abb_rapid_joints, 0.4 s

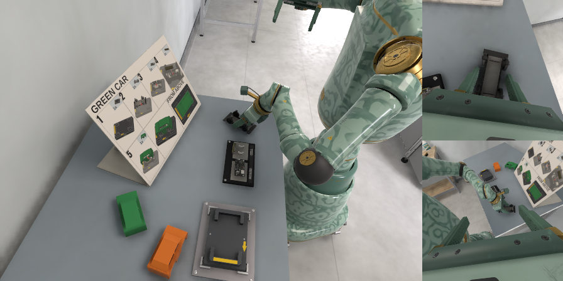R joints 63 42 -36 141 -115 86 -19, 330 -41 334, 12 81 -57, 99 -14 1, 110. L joints 45 46 -73 124 49 -84 -101, 428 142 18, 49 -19 -85, -36 -93 0, 58. Torso joints 358. Base. Camera 390 909 746, 12 -65 -75, -97 -25 6
T_ROB_R: MoveAbsJ [63.2,41.9,-36.3,140.7,-114.6,86.0,-18.6], vmax, fine, tool0;
T_ROB_R: g_MoveTo 110.0;
T_ROB_L: MoveAbsJ [45.3,46.3,-72.8,123.5,49.0,-84.0,-100.7], vmax, fine, tool0;
T_ROB_L: g_MoveTo 57.9;
Set_torso [358.5];
Set_base [0.0,0.0,0.0];

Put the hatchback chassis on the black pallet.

T_ROB_L: MoveAbsJ [45.3,46.3,-72.7,123.6,49.1,-84.5,-100.1], vmax, fine, tool0;
T_ROB_L: g_MoveTo 28.9;
